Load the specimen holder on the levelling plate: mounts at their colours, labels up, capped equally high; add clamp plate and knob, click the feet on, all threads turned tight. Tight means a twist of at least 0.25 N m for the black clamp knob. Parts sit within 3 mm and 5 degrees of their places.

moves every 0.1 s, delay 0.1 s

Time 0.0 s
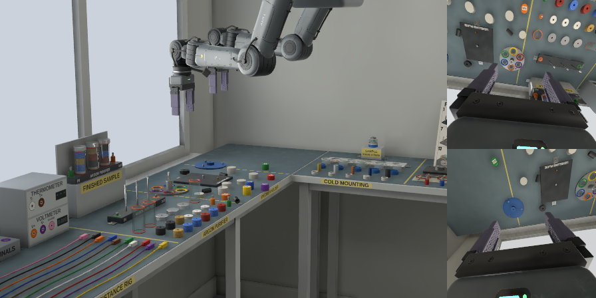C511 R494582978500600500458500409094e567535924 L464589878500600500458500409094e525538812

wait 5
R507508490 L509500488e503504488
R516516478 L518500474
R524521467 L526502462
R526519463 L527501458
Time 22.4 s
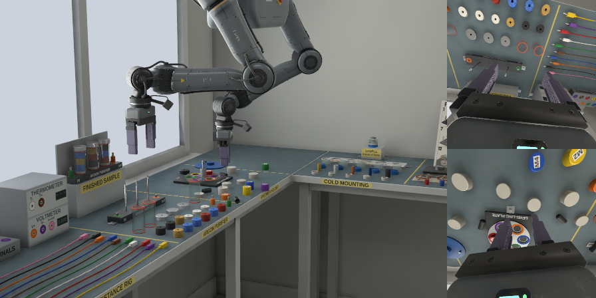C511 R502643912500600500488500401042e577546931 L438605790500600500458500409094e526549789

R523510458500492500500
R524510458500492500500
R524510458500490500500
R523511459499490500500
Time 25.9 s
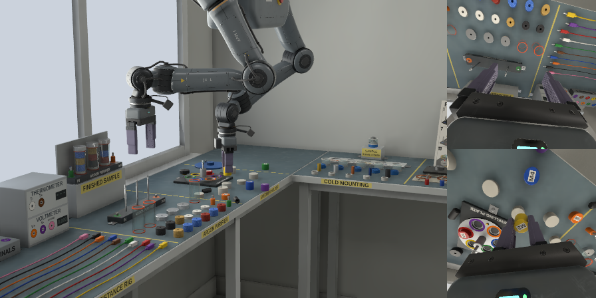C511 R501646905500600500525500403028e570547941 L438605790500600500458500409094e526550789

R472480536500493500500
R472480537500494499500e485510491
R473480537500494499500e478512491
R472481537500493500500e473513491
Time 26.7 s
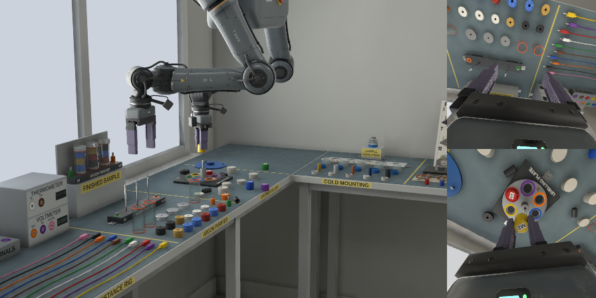C511 R476632937500600500545500411028e553554937 L437605790500600500458500409094e526550789

R489542515500490500500
R495543508500492501500
R498535503500494501500
R501523501
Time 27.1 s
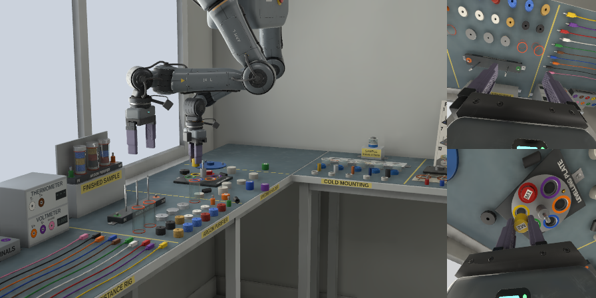C511 R471649944501600500556499417028e545552945 L438605790500600500458500409094e526550789

hold
hold
hold
hold
R500503500
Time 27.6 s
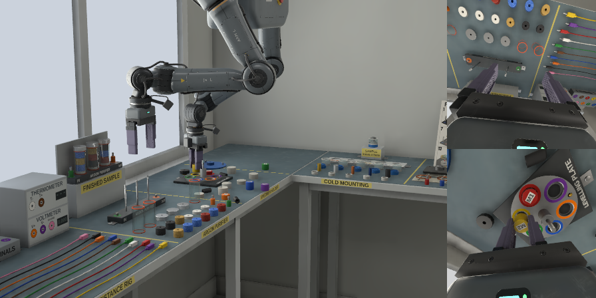C511 R472653944500600500558500418028e544552946 L438605790500600500458500409094e526550789

R500506500
R500509500
R500510500
R500507501
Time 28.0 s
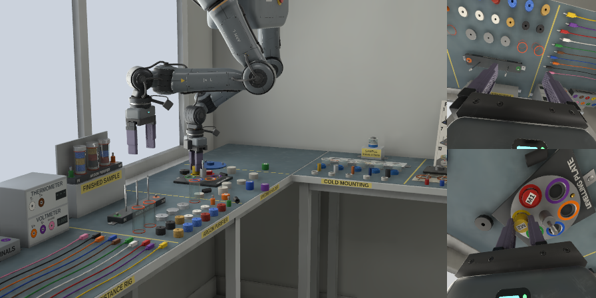C511 R471655944500600500558500418028e543552946 L438605790500600500458500409094e526550789

hold
hold
R500501501501499500514
hold
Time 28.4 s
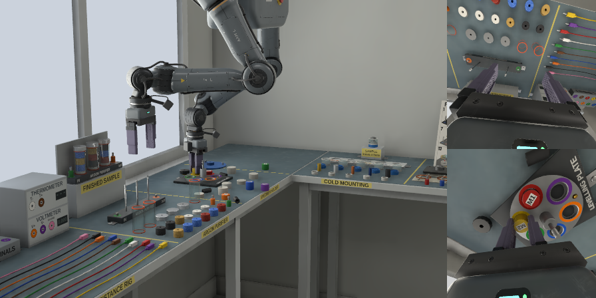C511 R471657944500600500558500418028e542552946 L438605790500600500458500409094e526549789

R501501501500500500500
hold
R500501500
hold
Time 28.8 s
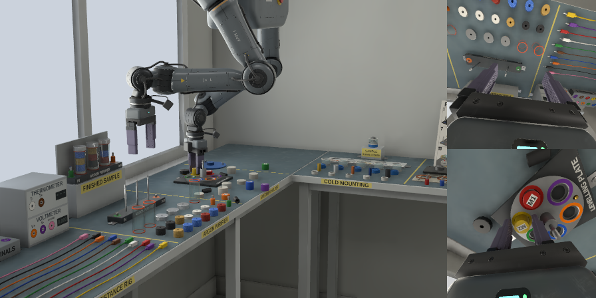C511 R472657944500600500558500419042e542552946 L438605790500600500458500409094e526550789

R500497499
R500485500
R503474501500501500500
R514473508500507500500
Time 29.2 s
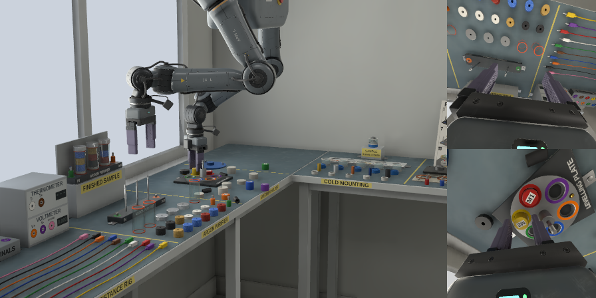C511 R472653944500600500558500419042e543552946 L438605790500600500458500409094e526550789

R528480515500514500500
R538491520500518500500
R543500523500519500500
R544504524500519500500
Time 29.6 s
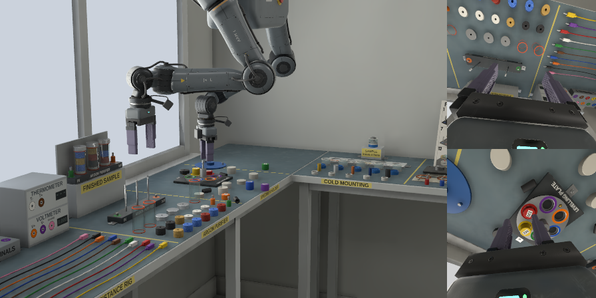C511 R487646952500600500536500407042e560548947 L438605790500600500458500409094e526550789

R544505524500519500500
R544505524500518500500
R544505524500518500500
R544505524500518500500
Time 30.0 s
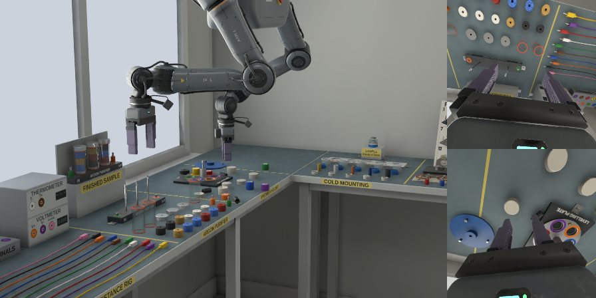C511 R504648962500600500512500401042e570544947 L438605790500600500458500409094e526550789

R544505524500517500500
R544505523500517500500e520490493
R543505523500519500500
R543506523500521500500
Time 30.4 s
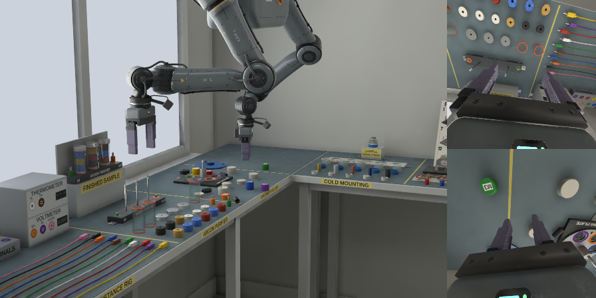C511 R524650972500600500484500401042e581538946 L438605790500600500458500409094e526549789

R541506523500521500500
R533507518500514500500
R522508511500507500500
R510505506
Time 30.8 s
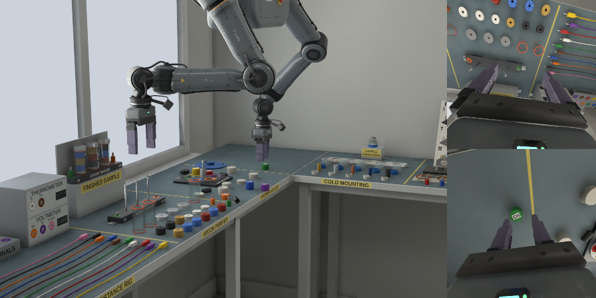C511 R540653981500600499460499409042e585536943 L438605790500600500458500409094e526549789

R503502502
hold
hold
R499507500
R499515500
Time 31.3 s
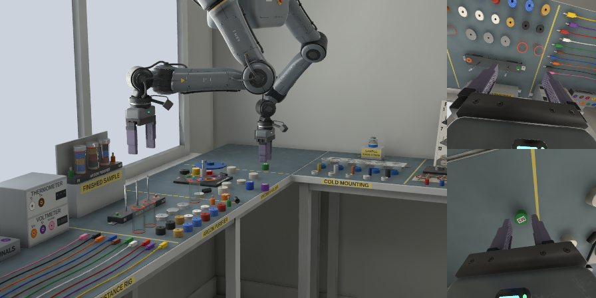C511 R542654982500600500458500409042e585536943 L438605790500600500458500409094e526549789

R499515499
R500511499
R500506500
hold
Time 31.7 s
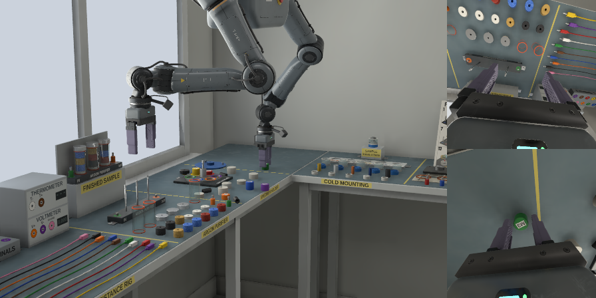C511 R541660982500600500459500409042e582539943 L438605790500600500458500409094e526549789

hold
hold
R500500500501500500460
R500500500501500500460
R500500500500500500460
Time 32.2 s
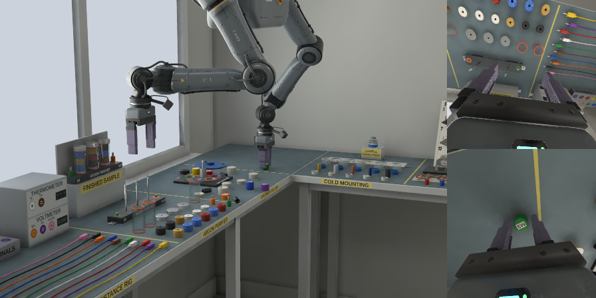C511 R541660982500600500459500409042e582539943 L438605790500600500458500409094e526549789

hold
R500500500500500500460
hold
hold
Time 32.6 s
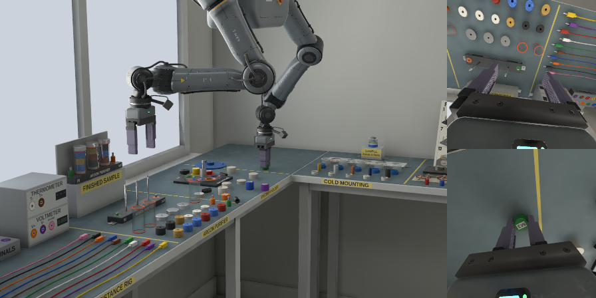C511 R541660982500600500458500409028e582539943 L438605790500600500458500409094e526549789

hold
R493496495500502500500
R481491487500506500500
R469486480500510500500
R461482475500512500500
